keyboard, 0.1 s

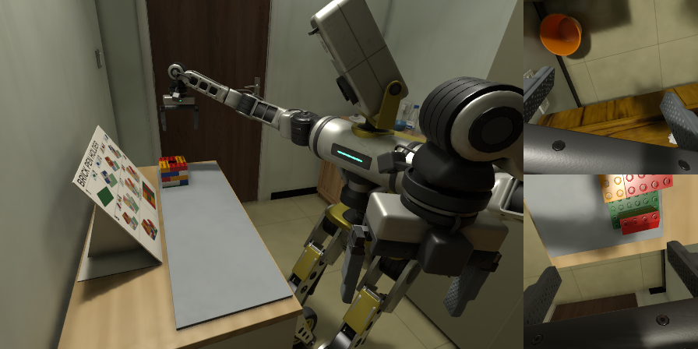R -303 331 1080, -1 100 0, -92 0 -39, 110. L 177 256 228, 0 100 0, 100 0 -10, 110. Base. Camera 1331, 3 43 90, 100 -6 0

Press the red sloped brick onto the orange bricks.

R> d3 r2 w1
